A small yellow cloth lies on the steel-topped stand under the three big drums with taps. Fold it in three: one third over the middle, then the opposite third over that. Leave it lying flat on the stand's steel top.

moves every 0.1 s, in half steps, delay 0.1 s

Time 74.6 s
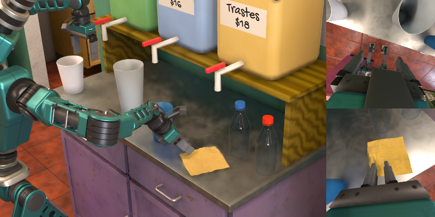C528 R511749647560578517530498404023e451690574 L416694731500600500572500430094e349651757

R539518553
R533520537
R524524519500500498500
R512522506
R504518502
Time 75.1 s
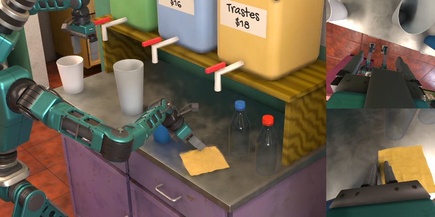C528 R520755658560578517530497405023e455703583 L416694731500600500572500430094e349651757

R502512500
R500508498500500500493
R500510496
R500510494500500502489
R498510496502498502500
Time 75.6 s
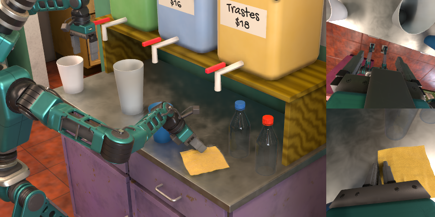C528 R521756657561577516530496405012e455703583 L416694731500600500572500430094e349651757

R498510496502500502496
R500510494
R500510496502500504495
R500510494
hold
